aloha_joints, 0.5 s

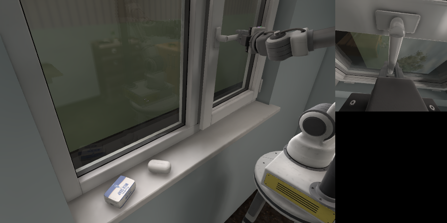R joints 7 -36 31 141 -89 46 25, 367 4 438, 86 -51 -1, 2 0 100, 17. Torso joints 324. Camera -81 728 553, 68 -55 -49, -64 -77 -1
[0.121, -0.626, 0.546, 2.463, -1.548, 0.808, 0.430, 0.21, 0.324]

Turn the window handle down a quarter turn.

[0.163, -0.512, 0.601, 2.421, -1.559, 0.855, 0.574, 0.00, 0.324]
